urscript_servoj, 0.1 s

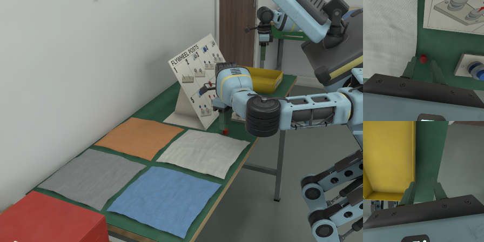R joints 126 101 -76 111 95 -105 13, 342 -560 103, -1 -1 -100, -4 -100 1, 41. L joints 123 22 -85 97 -91 95 -131, 514 64 40, 0 0 -100, -44 -90 0, 36. Torso joints 290. Base. Camera 487 1354 721, 13 -88 -46, -99 -13 -4
servoj([2.1907, 1.7636, -1.3203, 1.9371, 1.6624, -1.8368, 0.2249]) # right
rq_move(160) # right
servoj([2.1486, 0.3904, -1.4753, 1.6915, -1.5837, 1.6603, -2.2942]) # left
rq_move(172) # left
set_torso([0.290])
set_base([0.000, 0.000, 0.0000])

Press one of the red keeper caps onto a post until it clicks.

servoj([2.1285, 0.3926, -1.4870, 1.6931, -1.6050, 1.6432, -2.2957]) # left
set_base([0.000, 0.000, 0.0001])
